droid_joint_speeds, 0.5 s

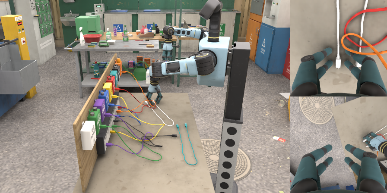R joints 101 80 -90 119 -84 98 130, 401 -331 1116, 2 0 -100, 0 100 0, 30, tips 18 -23 131, 19 24 131, -19 23 131, -19 -24 131. L joints 76 -11 -109 59 -95 68 110, 438 -111 866, 2 -2 -100, 80 60 0, 30, tips 19 23 131, 19 -23 131, -19 -23 131, -19 23 131. Torso joints 784. Base. Camera -51 1533 1657, 29 -87 -40, -95 -32 -1

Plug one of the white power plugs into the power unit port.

[0.00, 0.00, 0.00, 0.00, 0.00, 0.00, 0.00, 0.73, 0.000, 0.000, 0.000, 0.000, 0.000, 0.000, 0.000, 0.000, 0.000, 0.000, 0.000, 0.000, 0.00, 0.02, -0.01, 0.04, -0.01, -0.01, 0.02, 0.81, 0.000, -0.009, 0.000, 0.000, 0.012, 0.000, 0.000, 0.011, 0.000, 0.000, -0.009, 0.000, 0.000, 0.000, 0.000, 0.000]
